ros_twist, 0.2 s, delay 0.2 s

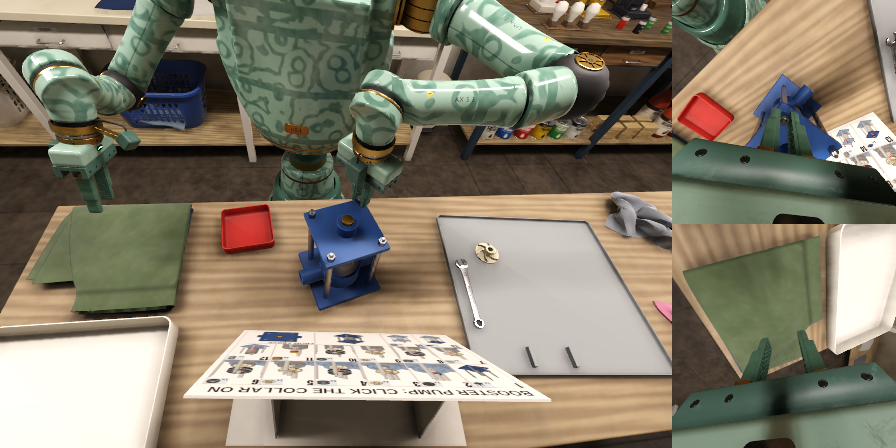R 445 -315 172, 34 -2 -94, 91 25 33, 38. L 355 177 195, -1 0 -100, 58 82 0, 12. Base. Camera 770 148 660, -59 -2 -81, -14 99 8

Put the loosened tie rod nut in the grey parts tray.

right_twist: {linear: {x: 0.000, y: 0.000, z: 0.000}, angular: {x: 0.00, y: 0.00, z: 0.00}}
right_gripper: {position: 0.038}
left_twist: {linear: {x: 0.000, y: -0.004, z: 0.005}, angular: {x: 0.01, y: 0.01, z: 1.45}}
left_gripper: {position: 0.000}
cmd_vel: {linear: {x: 0.000, y: 0.000}, angular: {z: 0.00}}
